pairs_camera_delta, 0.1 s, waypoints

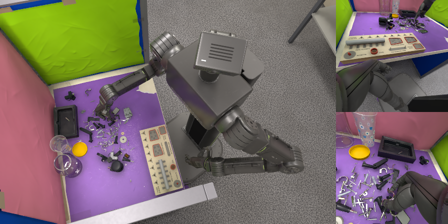R -323 33 1405, 25 65 71, -92 -7 39, 12, tips 12 21 105, 13 55 106, 5 36 57, -8 34 51, -18 33 46. L 139 205 1368, 5 -37 93, 89 -40 -21, 81, tips 13 10 103, 18 -89 104, 3 -90 105, -11 -90 102, -24 -88 86. Base. Camera 1385, 4 -36 -93

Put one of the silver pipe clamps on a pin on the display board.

R: position x=+15 y=+18 z=-8 rotation rx=-1.9 ry=-5.7 rz=-8.4 grip=-12 thumb thumb_x=+0 thumb_y=+6 thumb_z=-1 index index_x=+1 index_y=-6 index_z=-1 middle middle_x=+0 middle_y=+0 middle_z=+0 ring ring_x=+0 ring_y=+0 ring_z=+0 little little_x=+0 little_y=+0 little_z=+0 | L: position x=+0 y=-1 z=-1 | base forward=+0 left=+0 turn_left=+0.0
